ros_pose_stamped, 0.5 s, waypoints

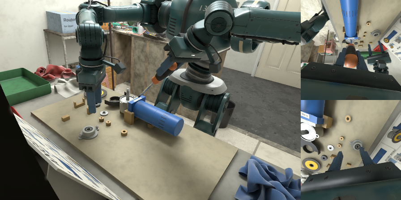R 535 -58 114, -1 0 -100, 81 58 -1, 52. L 386 90 229, 0 -62 -79, 97 -20 16, 29. Base. Camera 875 406 438, -71 -52 -47, -62 78 7
right_pose: {position: {x: 0.5352, y: -0.0581, z: 0.1136}, orientation: {x: -0.458, y: -0.889, z: 0.003, w: 0.006}}
right_gripper: {position: 0.0515}
left_pose: {position: {x: 0.3864, y: 0.0901, z: 0.2288}, orientation: {x: 0.748, y: 0.578, z: -0.199, w: 0.258}}
left_gripper: {position: 0.0288}
base: {forward: 0.0000, left: 0.0000, turn_left: 0.000}

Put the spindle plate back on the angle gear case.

right_pose: {position: {x: 0.5633, y: -0.0572, z: 0.0776}, orientation: {x: -0.455, y: -0.891, z: 0.001, w: 0.000}}
left_pose: {position: {x: 0.3864, y: 0.0901, z: 0.2290}, orientation: {x: 0.746, y: 0.583, z: -0.196, w: 0.257}}
left_gripper: {position: 0.0000}
base: {forward: -0.0001, left: 0.0003, turn_left: 0.000}
